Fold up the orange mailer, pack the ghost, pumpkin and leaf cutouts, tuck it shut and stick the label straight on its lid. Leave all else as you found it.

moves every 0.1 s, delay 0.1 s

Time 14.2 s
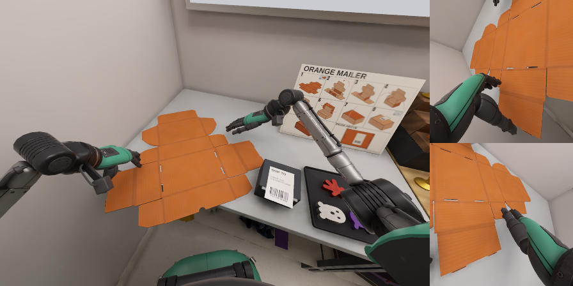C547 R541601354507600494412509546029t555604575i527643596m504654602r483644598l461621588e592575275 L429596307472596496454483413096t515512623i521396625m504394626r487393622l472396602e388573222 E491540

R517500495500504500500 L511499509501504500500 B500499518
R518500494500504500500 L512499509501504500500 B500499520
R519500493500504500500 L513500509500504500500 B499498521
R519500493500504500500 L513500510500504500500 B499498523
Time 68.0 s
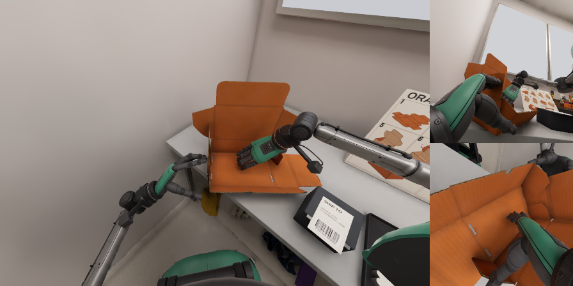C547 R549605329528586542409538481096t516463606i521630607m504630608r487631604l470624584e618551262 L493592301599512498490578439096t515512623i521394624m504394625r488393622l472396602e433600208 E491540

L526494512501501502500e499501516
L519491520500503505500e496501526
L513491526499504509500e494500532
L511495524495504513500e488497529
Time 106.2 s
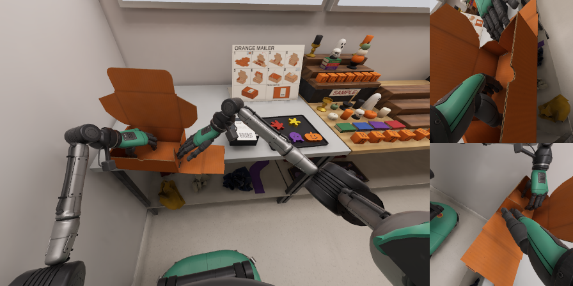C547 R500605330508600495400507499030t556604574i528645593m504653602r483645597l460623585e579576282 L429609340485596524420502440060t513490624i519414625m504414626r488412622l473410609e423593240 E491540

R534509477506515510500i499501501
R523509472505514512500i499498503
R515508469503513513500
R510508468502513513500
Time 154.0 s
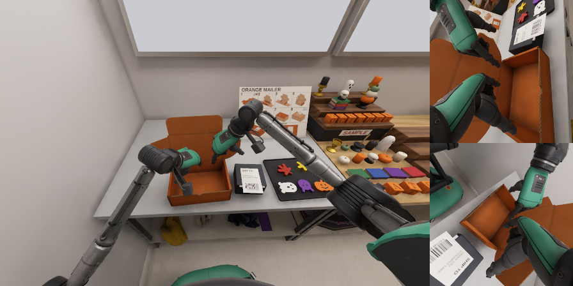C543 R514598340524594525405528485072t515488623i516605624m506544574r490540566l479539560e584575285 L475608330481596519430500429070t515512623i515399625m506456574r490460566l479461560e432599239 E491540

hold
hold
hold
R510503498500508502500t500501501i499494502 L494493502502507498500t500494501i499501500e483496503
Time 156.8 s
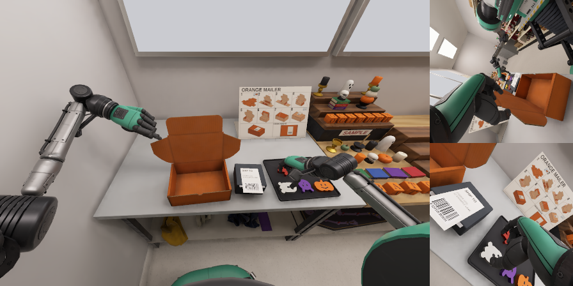C543 R575617330502600500482500598041t515508625i515584625m506544574r490540567l478539560e610576226 L446575344553581523422536551024t515481624i515426626m506456575r490460566l479461559e409566270 E491540

R515506497500511502500
R508503499500506501500
hold
hold
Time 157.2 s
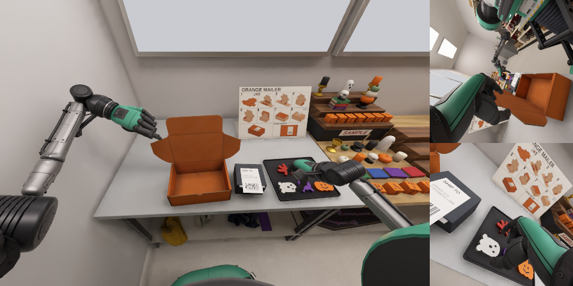C543 R580619329500600500496500600041t515508625i515584625m506544574r490540567l478539560e608578224 L446575344553582523422536551024t515481624i515426626m506456575r490460566l479461559e409566270 E491540

hold
hold
R497510501
R495520503
R496526503
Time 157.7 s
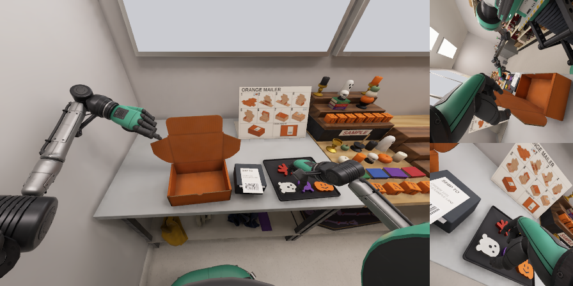C543 R580622330500600500496500600041t515508625i515585625m506544574r490540567l478539560e607579224 L446575344553582523422536551024t515481624i515426626m506456575r490460566l479461559e409566270 E491540

R498525502
R499522500
R499516499
R499508499501499500500
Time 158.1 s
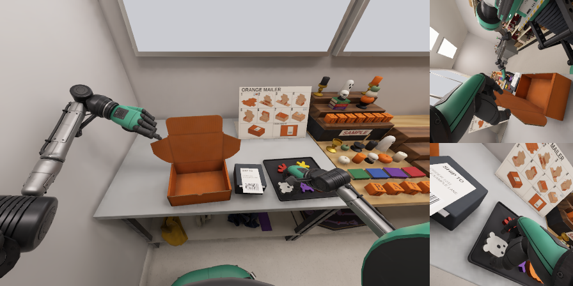C543 R579632330500600500496500600041t515508625i515585625m506544574r490540567l478539560e605581224 L446575344553582523422536551024t515481624i515426626m506456575r490460566l479461559e409566270 E491540

R500502500
hold
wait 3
Rt500504500i500495500
hold
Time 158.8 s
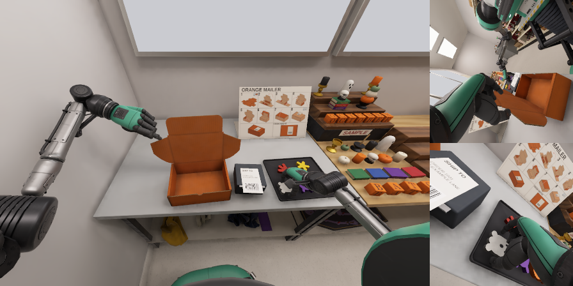C543 R579633330500600500495500600041t515508625i515584625m506544574r490540567l478539560e605581224 L446575344553582523422536551024t515481624i515426626m506456575r490460566l479461559e409566270 E491540

Ri500495500
Rt500503500i500495500
Rt500503500i500495500
Rt500503500i500495500
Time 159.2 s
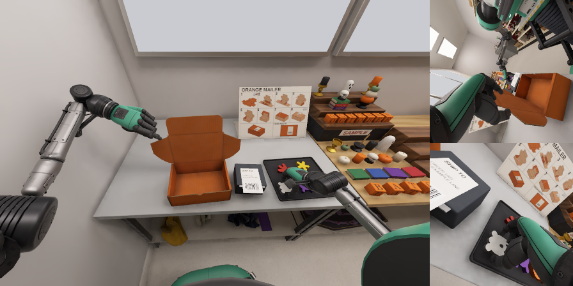C543 R579633330500600500495500600033t515513625i515578625m506544574r490540567l478539560e605581224 L446575344553582523422536551024t515481624i515426626m506456575r490460566l479461559e409566270 E491540

Rt500504500i500495500
Rt500502500i500497500r500500499l501500499
Rt500507499i500494499m500500498r500500498l501500498
Rt501511498i501490498m500500497r500500497l501500497
Rt500511498i501489498m500500497r500500497
Rt500513499i501488498m500500497r500500497l501500497
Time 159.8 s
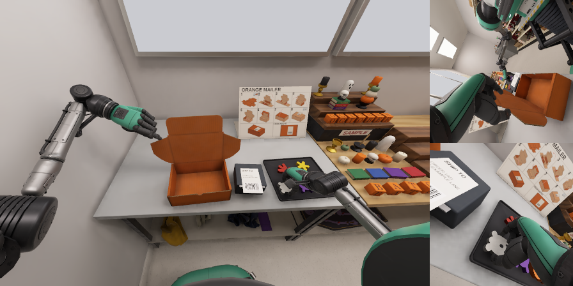C543 R579633330500600500495500600029t515515624i515575625m506544572r490540564l479539558e605581224 L446575344553582523422536551024t515481624i515426626m506456575r490460566l479461559e409566270 E491540

Rm500500497r500500497
Rm500500497r500500497l500500498
Ri502488498m500500497r500500497l500500498
R498488500
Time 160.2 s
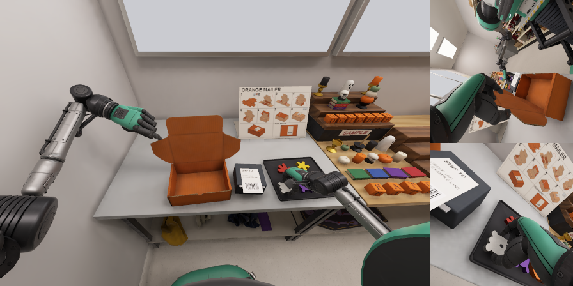C543 R579633330500600500495500600029t515515625i515575625m506544568r490540561l479539555e605581224 L446575344553582523422536551024t515481624i515426626m506456575r490460566l479461559e409566270 E491540

R495467501500499501500t501512498m500500497r500501497l500501498
R485455502500497501500
R471456502500495502500m500500497l500501498
R459465503500492503500
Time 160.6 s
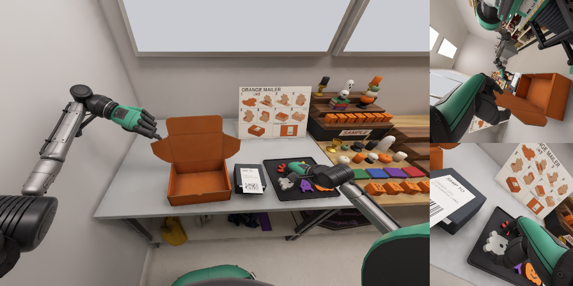C543 R574620331499600501492499600029t515515624i515575625m506544565r490541558l479540553e608579227 L446575344553582523422536551024t515481624i515426626m506456575r490460566l479461559e409566270 E491540

R452474504499491503500m500501498r499501499l500501499
R447482504499491502500
R445488503500491501500
R443493503501491500500r500501499l500501499
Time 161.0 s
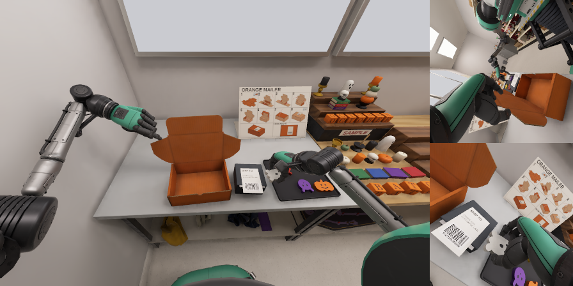C543 R554610332497600499480500598030t515515624i515575625m506545563r490541557l478541551e606582240 L446575344553582523422536551024t515481624i515426626m506456575r490460566l479461559e409566270 E491540

R443495503501492500500
R443496502500492500500
R443497502500492500500
R443498502500492500500
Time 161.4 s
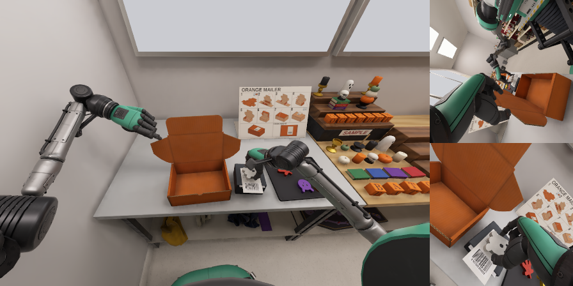C543 R531609333498600499469500595030t515515624i515575625m506545563r490542556l478542551e595588253 L446575344553582523422536551024t515481624i515426626m506456575r490460566l479461559e409566270 E491540

R443498502501492500500
R443498501501492499500
R443499501500492499500
R443499501500492500500
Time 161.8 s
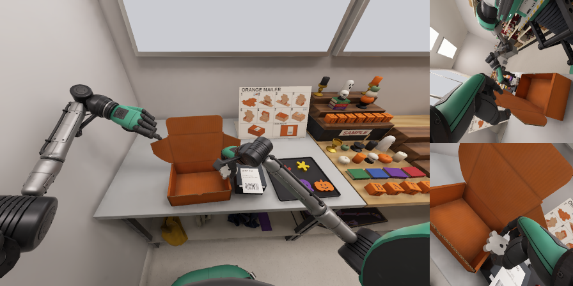C543 R508609333500600500458500591030t515515624i515575625m506545563r490542556l478542551e579592265 L446575344553582523422536551024t515481624i515426626m506456575r490460566l479461559e409566270 E491540

R444500501500491500500
R444501501501491500500
R444501501501491500500
R448507501500492501500e469494517
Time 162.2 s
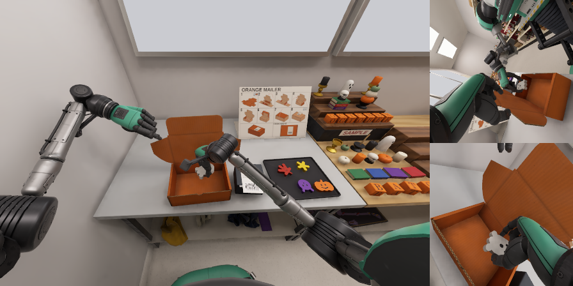C543 R485609334501600500447501585030t515515624i515575625m506545563r490542556l478542551e562592273 L446575344553582523422536551024t515481624i515426626m506456575r490460566l479461559e409566270 E491540

R456519501500493501500e481491517
R470534501500496501500e496492513
R487547500e504499502
R498548499
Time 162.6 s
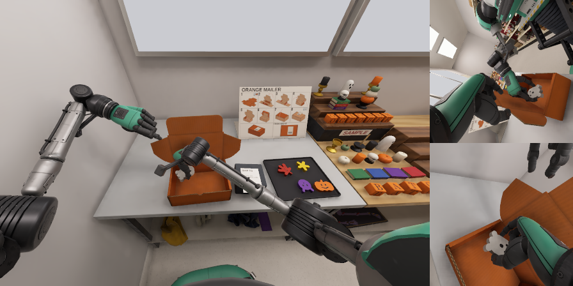C543 R469619335501600500441501580030t515515624i515575625m506545563r490542556l478542551e558589278 L446575344553582523422536551024t515481624i515426626m506456575r490460566l479461559e409566270 E491540

R502540499500500501500
R501525499t502512499r500501500 L500499499
R501512499
hold
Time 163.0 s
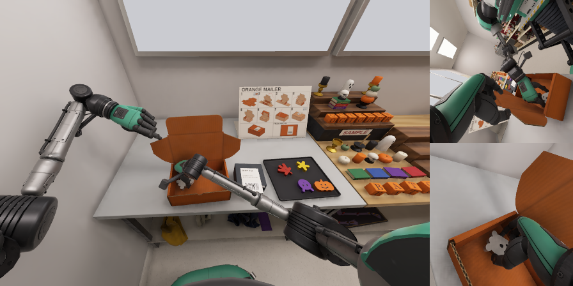C543 R469633335500600499441501580030t516515624i515575625m506545563r490542556l478542551e558591275 L446575344553582523422536551024t515481624i515426626m506456575r490460566l479461559e409566270 E491540

hold
hold
hold
Rt500509499i500491499
R500499500t500503500i500497500
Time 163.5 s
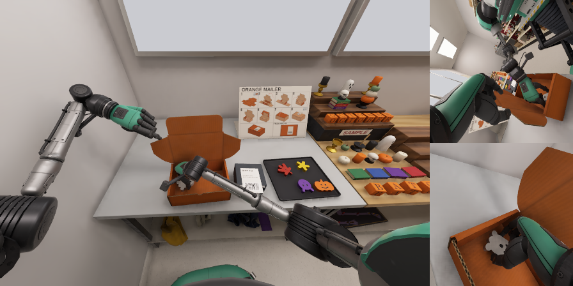C543 R469633335500600499441500581030t516515625i515575625m506545563r490543556l478542551e558591275 L446575344553582523422536551024t515481624i515426626m506456575r490460566l479461559e409566270 E491540

Rt500499500i500501500
Ri501501500
R500499500t500498500i500502500
Rt500498500i500502500
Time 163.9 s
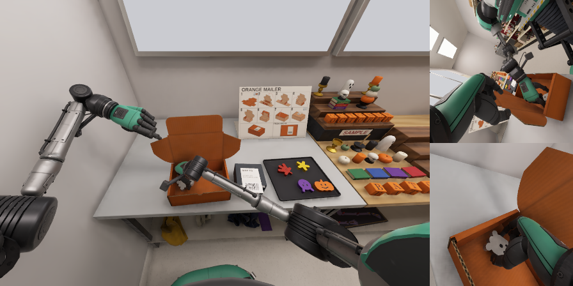C543 R469633335500600499441500581033t516513625i515577626m506545563r490543556l478542551e558591275 L446575344553582523422536551024t515481624i515426626m506456575r490460566l479461559e409566270 E491540

Rt500495500i500506500m500500502r500499501l500499501
Rt500492500i500510500m500499506r500498504
Rt499494500r500499504l501498505
Rm500500506r500499507l501499504
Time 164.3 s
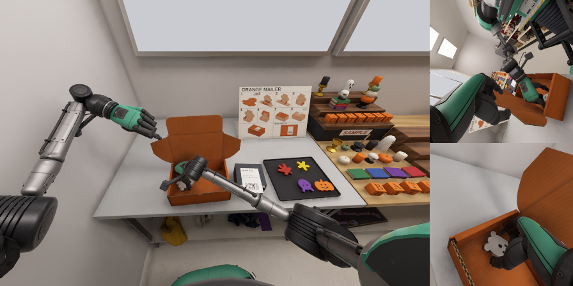C543 R469633335500600499441500581043t516507625i515586626m506544568r490541559l478541552e558591275 L446575344553582523422536551024t515481624i515426626m506456575r490460566l479461559e409566270 E491540

R500496500m500500506l501499506
R500478500r500499505
R501457501r500500502l500499504
R504447500m500500501r500500502l500500502
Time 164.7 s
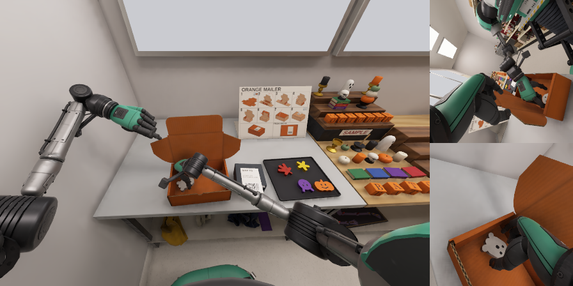C543 R469624335500600500441500581045t515505625i515587626m506544573r490540565l479539558e558590277 L446575344553582523422536551024t515481624i515426626m506456575r490460566l479461559e409566270 E491540

R510449500500499500500l500500501
R526467500501496500500
R544484501502493499500
R554497500501492499500e552494492
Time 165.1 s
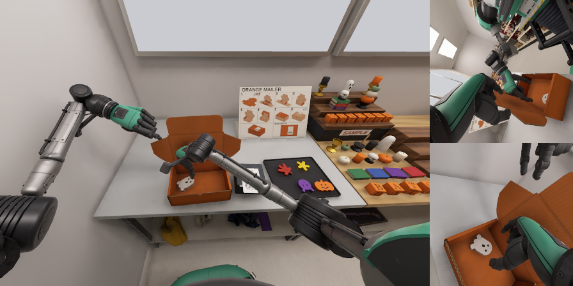C543 R479610335500600502437499577045t515505625i515587626m506544574r490541566l479539559e567587279 L446575344553581523422536551024t515481624i515426626m506456575r490460566l479461559e409566270 E491540

R556500499501492500500
R556501500501492500500
R555500500501492499500
R554500502501491499500
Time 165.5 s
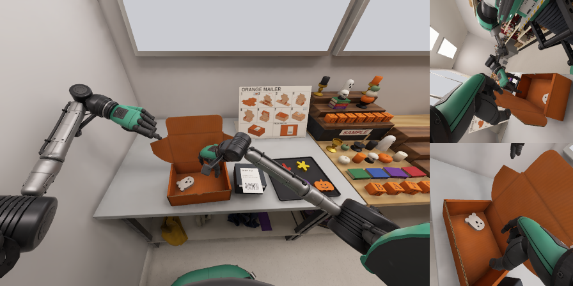C543 R502609334500600504428498569045t515505625i515587626m506544574r490541566l479539559e588583272 L446575344553582523422536551024t515481624i515426626m506456575r490460566l479461559e409566270 E491540

R555501503500491500500
R556501505500492501500
R555501507500492501500
R554502509500492500500
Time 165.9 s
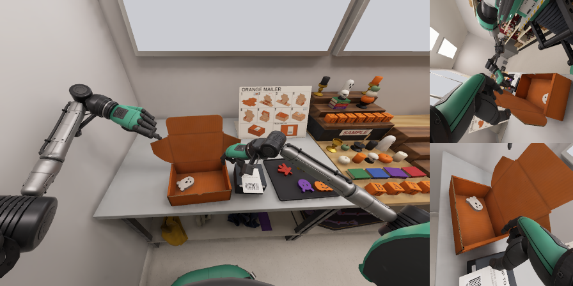C543 R524609336499600505420496560045t515505625i515587626m506544574r490541566l479539559e606572264 L446575344553582523422536551024t515481624i515426626m506456575r490460566l479461559e409566270 E491540

R554503510499492500500
R554504512499492500500
R553505514499491500500
R552506514499491500500
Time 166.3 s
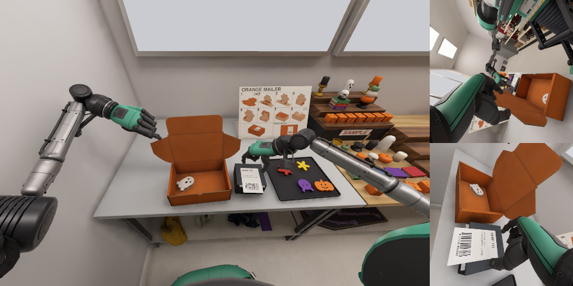C543 R546611341498600504414496550045t515505625i515587626m506544574r490541566l479539559e616562260 L446575344553582523422536551024t515481624i515426626m506456575r490460566l479461559e409566270 E491540

R552506515499492500500
R551509515499492499500
R551511515499491499500
R550513515498491498500
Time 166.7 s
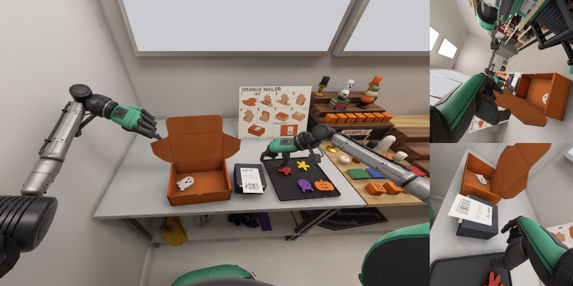C543 R568614348498600503408497540045t515505625i515587626m506544574r490541566l479539559e616561260 L446575344553582523422536551024t515481624i515426626m506456575r490460566l479461559e409566270 E491540

R548515515498492498500
R539514512498493498500
R528510508499495499500
R515505504500497499500
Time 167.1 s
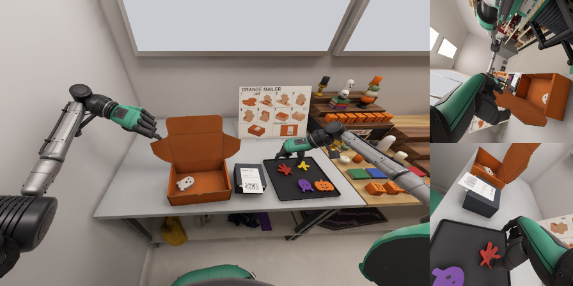C543 R584619353499600500405498531045t515505625i515587626m506544574r490541566l479539559e612563266 L446575344553582523422536551024t515481624i515426626m506456575r490460566l479461559e409566270 E491540

R505502501
R500500500500500499500
hold
R500501500
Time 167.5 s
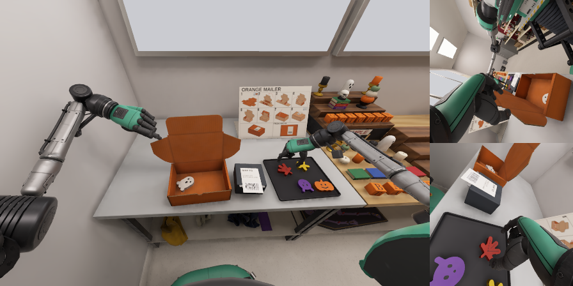C543 R586620353499600500405499530045t515505625i515587626m506544574r490541566l479539559e611563267 L446575344553582523422536551024t515481624i515426626m506456575r490460566l479461559e409566270 E491540

R500510500500500499500
R500520501
R499525500
R500525500
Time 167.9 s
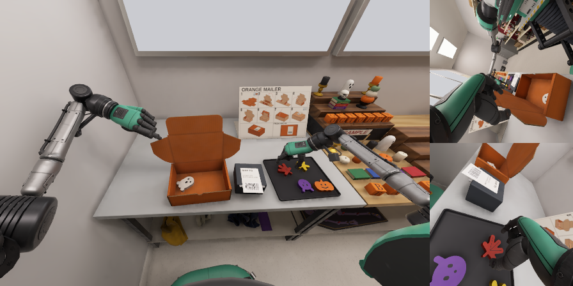C543 R586626353500600500405500530045t515505625i515587626m506544574r490541566l479539559e609566267 L446575344553582523422536551024t515481624i515426626m506456575r490460566l479461559e409566270 E491540

R500521499
R500515500
R500507500
hold
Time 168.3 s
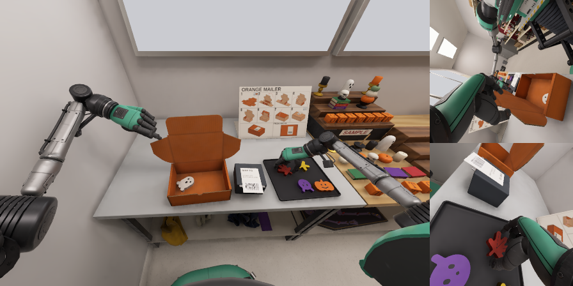C543 R586633353500600500405500530045t515505625i515587626m506544574r490541566l479539559e607569268 L446575344553582523422536551024t515481624i515426626m506456575r490460566l479461559e409566270 E491540

hold
Rt500501500i500498500
Rt500503500i500496500
Ri500496500
Rt500503500i500496500
Rt500503500i500496500
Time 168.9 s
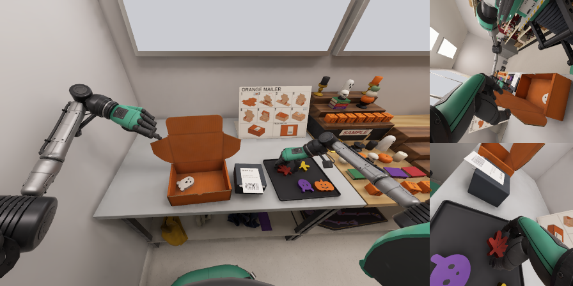C543 R586633353500600500405500530041t515507625i515583626m506544574r490541566l479539559e607569268 L446575344553582523422536551024t515481624i515426626m506456575r490460566l479461559e409566270 E491540

Rt500499500i500499500
Rt500504500i500496500r500500499
Rt501508500i501491500m500500497r500500497l500500497
Rt501512499i501489499l501500497
Rm500500497r500500497
Rt500513499i500488499m500500497r500500497l501501498
Rm500500497l501501498
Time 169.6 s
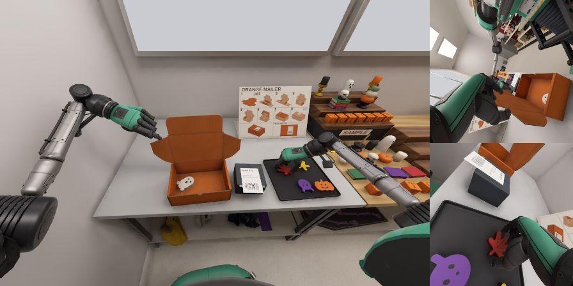C543 R586633353500600500405500530039t515509624i515582625m506544571r490540563l479539557e607569268 L446575344553582523422536551024t515481624i515426626m506456575r490460566l479461559e409566270 E491540

Ri501488499m500500497r500500497l500500498
R499496499m500500497r500500497l500500498
R495478498
R488460496500499500500m500500497r500501497l500501498
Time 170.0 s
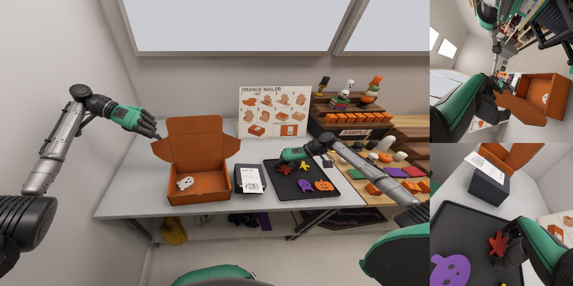C543 R585632353500600500405500530039t515509624i515582626m506544567r490540559l479540554e608568267 L446575344553582523422536551024t515481624i515426626m506456575r490460566l479461559e409566270 E491540

R474456491500497501500
R460465486500495502500
R452474483500493502500m500501498r499501499l500501499e505494496
R449478484500493502500e502497500
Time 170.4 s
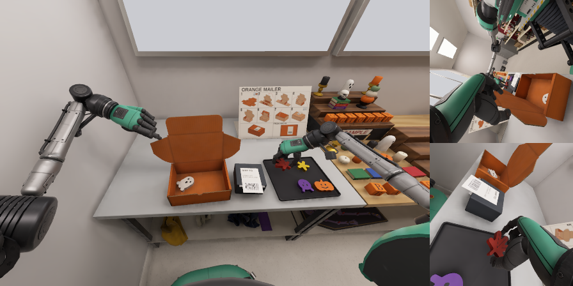C543 R573616349499600501403499525039t515509624i515582626m506544564r490541557l479541552e613563264 L446575344553582523422536551024t515481624i515426626m506456575r490460566l479461559e409566270 E491540

R447483484500494501500
R445487483500494501500r500501499l500500499
R444490483500493500500
R444493484500493500500
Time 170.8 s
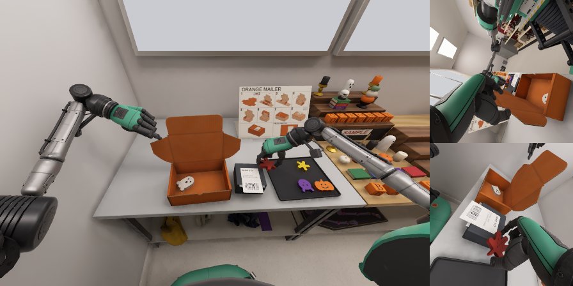C543 R551610342498600500401498516039t515509624i515582626m506545563r490542556l478542551e610565266 L446575344553582523422536551024t515481624i515426626m506456575r490460566l479461559e409566270 E491540

R444496485500494500500
R443497485500494500500
R443498486500494500500
R442498487501494500500
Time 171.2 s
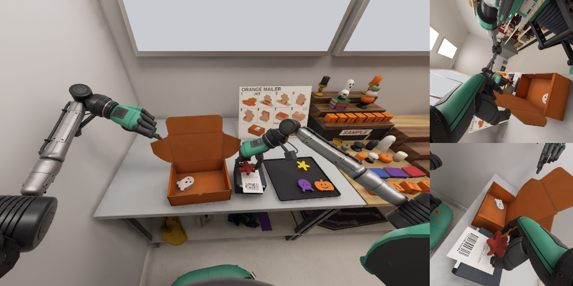C543 R527608335500600500400500506039t515509624i515582626m506545563r490543556l478541551e601571273 L446575344553582523422536551024t515481624i515426626m506456575r490460566l479461559e409566270 E491540

R442499487501494499500
R442499488500493499500
R443500489499493500500
R444503489500493501500
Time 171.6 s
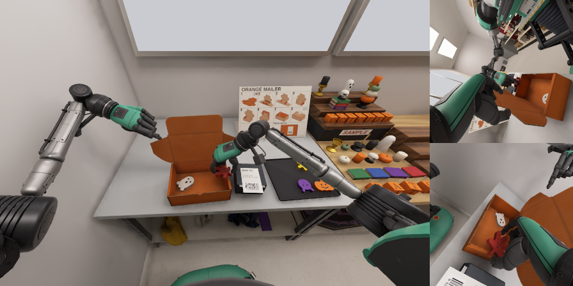C543 R504608330501600500400501497039t515509624i515582626m506545563r490543556l478541551e586577281 L446575344553582523422536551024t515481624i515426626m506456575r490460566l479461559e409566270 E491540

R450513489500494501500t502512500
R459525490500495501500
R476540494
R492550497
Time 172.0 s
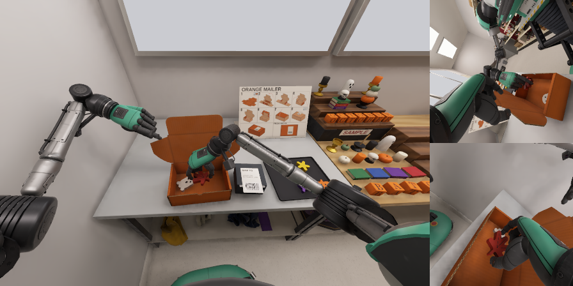C543 R485616327501600499401501489039t516509625i515582626m506545563r490543556l478541551e574581284 L446575344553582523422536551024t515481624i515426626m506456575r490460566l479461559e409566270 E491540

R501546499
R502534499
R501518500
hold
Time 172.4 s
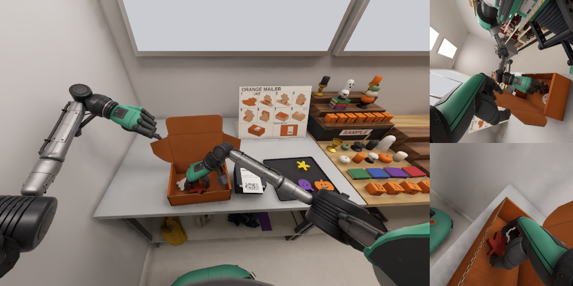C543 R484633326500600499401500489039t516509625i515582626m506545563r490543556l478541551e572585280 L446575344553582523422536551024t515481624i515426626m506456575r490460566l479461559e409566270 E491540

R500500500t500512499
hold
hold
Re494505494
Re488512487
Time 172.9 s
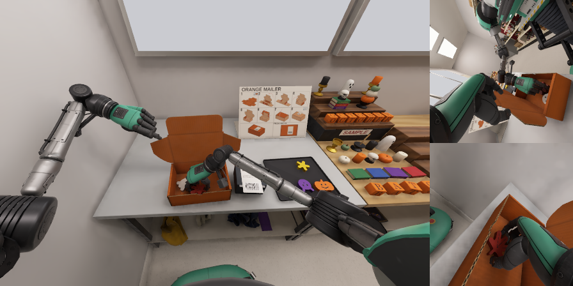C543 R484633326500600500401500489039t516509625i515582626m506545563r490543556l478541551e572585279 L446575344553582523422536551024t515481624i515426626m506456575r490460566l479461559e409566270 E491540

Re483516483
Re481517482
Re483514485
hold
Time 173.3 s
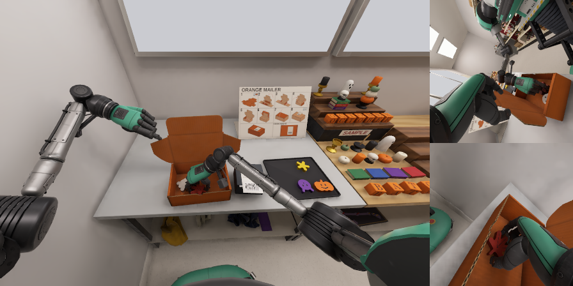C543 R484634326500600500401500489039t516509625i515582626m506545563r490543556l478541551e565592272 L446575344553582523422536551024t515481624i515426626m506456575r490460566l479461559e409566270 E491540

hold
hold
Rt499507500i500493500
R501495500t500501500i500499500
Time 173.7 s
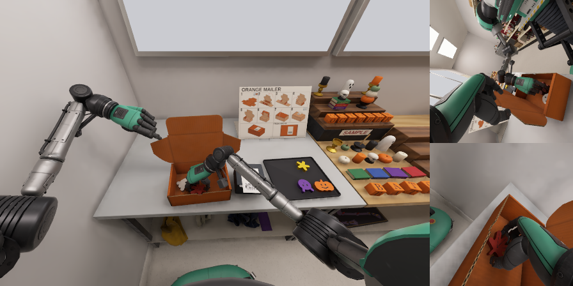C543 R484634326500600500401500489039t515509625i515582626m506545563r490543556l478541551e564592272 L446575344553582523422536551024t515481624i515426626m506456575r490460566l479461559e409566270 E491540

R500476500t500499500i500501500
R501456501t500498500i500501500
R504446501500502500500t500498500i500502500
R511449501499504500500t500497500i500502500
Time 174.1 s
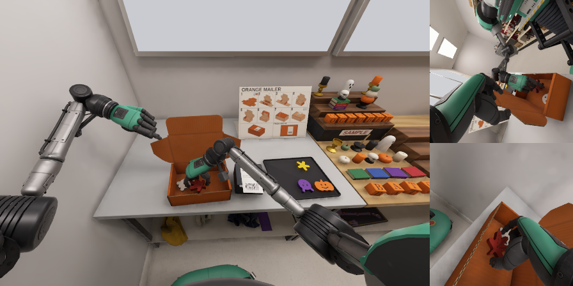C543 R484619326500600500401500490043t515507625i515584626m506545563r490543556l478541551e566590275 L446575344553582523422536551024t515481624i515426626m506456575r490460566l479461559e409566270 E491540

R529465501499508500500t500494500i500507500m500499503r500499502l500499502
R546484502500513500500t500496500m500500506r500499504l500499503e531502484
R556496502500516500500m500500506r500497505l501497504e537504475
R558499502499516500500m500500506r500499506l501499505e538501473
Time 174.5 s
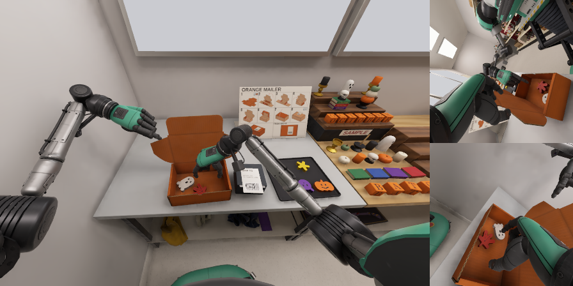C543 R500609327499600500400499506050t515502625i515590626m506544568r490541560l478540554e577590270 L446575344553582523422536551024t515481624i515426626m506456575r490460566l479461559e409566270 E491540

R558500502499516500500m500499505r500500504e538497472
R557501503500516499500m500499504r500501503l500500503e535495471
R556502503500517499500m500500503r500500502
R557502502500517499500r500500502l500500502
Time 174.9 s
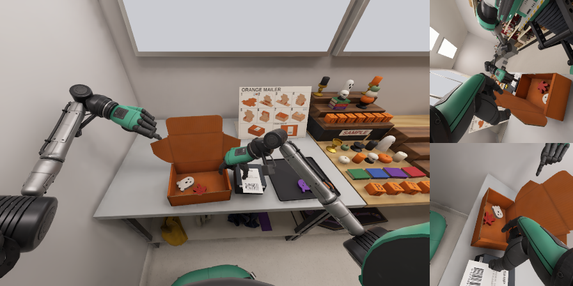C543 R524609328499600500404499529050t515502625i515591626m506544573r490541564l478539558e592589258 L446575344553582523422536551024t515481624i515426626m506456575r490460566l479461559e409566270 E491540

R557502502499517500500m500500501
R557503502500517500500r500500501
R557505502500516499500e517494469
R557506501500516499500
